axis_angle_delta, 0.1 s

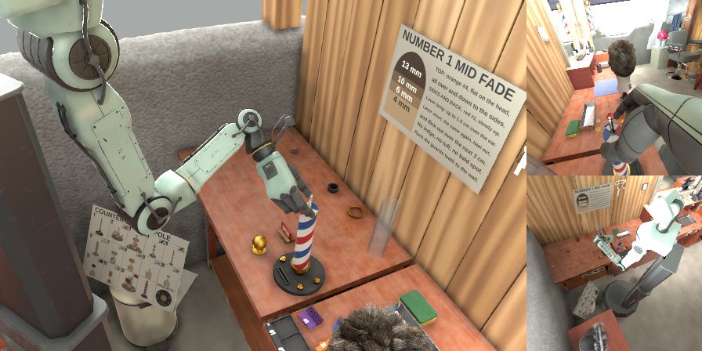R 465 -287 1063, 34 -58 -74, -86 -52 0, 36, tips 19 18 148, 20 94 150, 8 53 90, -13 49 79. Base. Camera -323 -575 1836, 68 37 -64, 51 -86 5

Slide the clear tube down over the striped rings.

position: 0.1 -0.3 3.9; rotation: 0.01 -0.01 1.00 4.7; gripper: 3.6; thumb: 0.0 0.1 0.0; index: 0.0 0.0 0.0; middle: 0.0 0.0 0.0; ring: 0.0 0.0 0.0
base: 0.0 0.0 0.0
